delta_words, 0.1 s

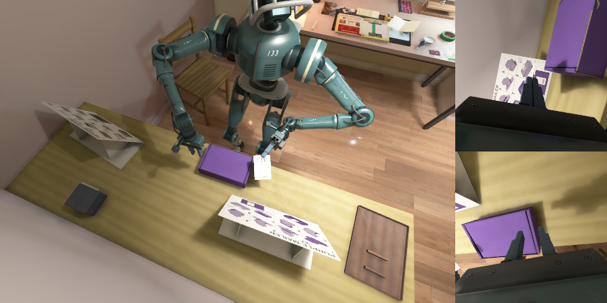R -160 854 428, 10 98 -14, -93 15 35, 30. L 154 863 416, -65 13 -75, 5 99 14, 0. Base. Camera 1007, -2 89 45, 100 2 0

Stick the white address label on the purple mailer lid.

R right 0 L left 60 down 7 away 18 cw 7 tipleft 1 B500500500
